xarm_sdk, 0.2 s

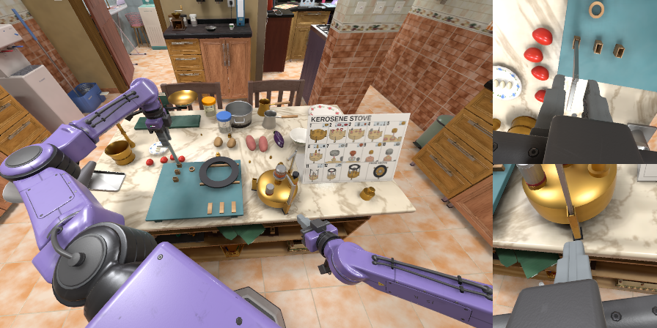R 441 11 104, 53 63 -57, 77 -64 0, 0. L 427 615 208, 0 0 -100, -82 -57 0, 23. Base. Head 31 49. Camera 117 40 702, 56 34 -75, 51 -86 0
right.set_servo_cartesian([440.9, 11.1, 103.6, -179.9, -55.0, 49.9])
right.set_gripper_position(0)
left.set_servo_cartesian([426.8, 614.9, 207.9, 179.9, 0.2, -55.2])
left.set_gripper_position(211)
base.move(0.0, 0.0, 0.0)
head.move(31.0, 49.0)

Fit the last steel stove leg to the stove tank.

right.set_servo_cartesian([440.9, 11.0, 103.6, -179.9, -55.0, 49.9])
left.set_servo_cartesian([426.3, 614.8, 185.1, 180.0, 0.2, -55.0])
head.move(30.9, 49.0)
